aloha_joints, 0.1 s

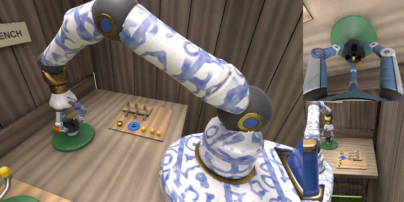R joints -6 53 -20 74 18 57 -57, 627 -59 80, -1 -1 -100, 76 65 -1, 57, tips 0 -36 147, 32 18 147, -32 18 147. Torso joints 593. Base. Camera 189 354 506, 21 -83 -52, -97 -26 3
[-0.099, 0.921, -0.344, 1.283, 0.318, 0.997, -0.999, 0.40, 0.000, -0.036, 0.147, 0.032, 0.018, 0.147, -0.032, 0.018, 0.147, 0.593, 0.000, 0.000, 0.000]

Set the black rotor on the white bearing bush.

[-0.099, 0.911, -0.346, 1.283, 0.314, 1.007, -0.998, 0.44, 0.000, -0.040, 0.147, 0.034, 0.019, 0.147, -0.035, 0.020, 0.147, 0.593, 0.000, 0.000, 0.000]
